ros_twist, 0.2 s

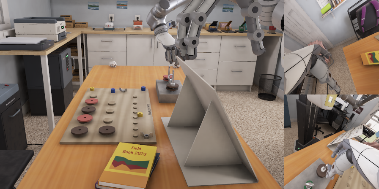R 385 -466 178, -16 -1 -99, -9 100 0, 15, tips 16 29 123, 18 73 124, 7 47 80, -11 43 71. L 638 283 388, 0 0 -100, -100 0 0, 104, tips 9 10 133, 25 -112 135, 6 -113 135, -11 -113 131. Base. Camera 864 626 453, -27 -90 -34, -96 28 2

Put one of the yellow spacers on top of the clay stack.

right_twist: {linear: {x: 0.000, y: 0.000, z: 0.000}, angular: {x: 0.00, y: 0.00, z: 0.00}}
right_gripper: {position: 0.023}
right_thumb: {thumb_x: -0.010, thumb_y: -0.037, thumb_z: 0.030}
right_index: {index_x: -0.005, index_y: 0.051, index_z: 0.040}
right_middle: {middle_x: -0.005, middle_y: 0.004, middle_z: 0.054}
right_ring: {ring_x: 0.000, ring_y: 0.000, ring_z: 0.000}
left_twist: {linear: {x: 0.000, y: 0.000, z: 0.000}, angular: {x: 0.00, y: 0.00, z: 0.00}}
left_gripper: {position: 0.104}
left_thumb: {thumb_x: 0.000, thumb_y: 0.000, thumb_z: 0.000}
left_index: {index_x: 0.000, index_y: 0.000, index_z: 0.000}
left_middle: {middle_x: 0.000, middle_y: 0.000, middle_z: 0.000}
left_ring: {ring_x: 0.000, ring_y: 0.000, ring_z: 0.000}
cmd_vel: {linear: {x: 0.000, y: 0.000}, angular: {z: 0.00}}
